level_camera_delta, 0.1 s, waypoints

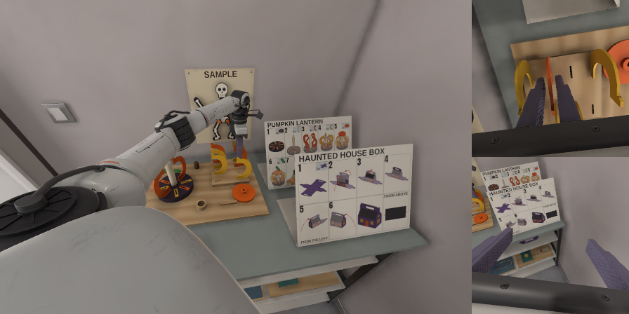R 416 24 -184, 20 57 80, 94 12 -32, 128. L 15 433 626, 0 100 0, 15 0 -99, 19. Base. Head 47 36. Camera 536, 0 58 81, 100 0 0

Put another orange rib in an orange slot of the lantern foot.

R500500499 L500499500500499499481 B500500500 E497500
